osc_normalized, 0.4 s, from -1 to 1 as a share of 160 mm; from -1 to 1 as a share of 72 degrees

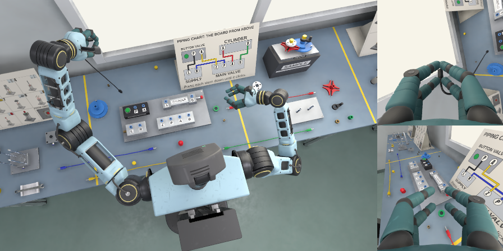R 408 -238 207, 40 79 -46, 89 -45 -1, 17, tips 19 -17 131, 19 17 131, -19 17 131, -19 -17 131. L 577 256 550, 64 -30 -71, -67 23 -70, 0, tips 19 5 131, 19 -6 131, -19 -7 132, -19 10 132. Base. Camera 8 44 1302, 27 -6 -96, -21 -98 0

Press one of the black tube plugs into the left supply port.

[-0.022, 0.000, 0.009, 0.000, -0.002, 0.000, 0.68, 0.000, 0.000, 0.000, 0.000, 0.000, 0.000, 0.000, 0.000, 0.000, 0.000, 0.000, 0.000, -0.030, 0.000, 0.012, 0.000, 0.000, 0.000, 1.00, 0.000, 0.000, 0.000, 0.000, 0.000, 0.000, 0.000, 0.000, 0.000, 0.000, 0.000, 0.000, -0.618, 0.001, -0.002]
